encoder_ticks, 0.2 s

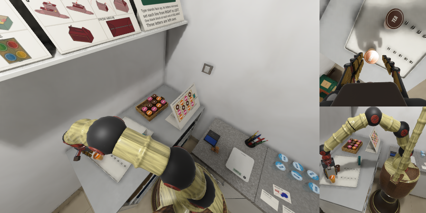R joints -53 31 29 71 -1 48 70, 440 536 932, 1 0 -100, -29 -96 0, 65. Torso joints 263. Base. Camera 50 176 1751, 62 -21 -75, -32 -95 1
1449,2406,2379,2860,2042,2591,2846,65,263,0,0,2048

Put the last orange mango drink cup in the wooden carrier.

1445,2408,2380,2859,2048,2586,2846,65,263,0,0,2048
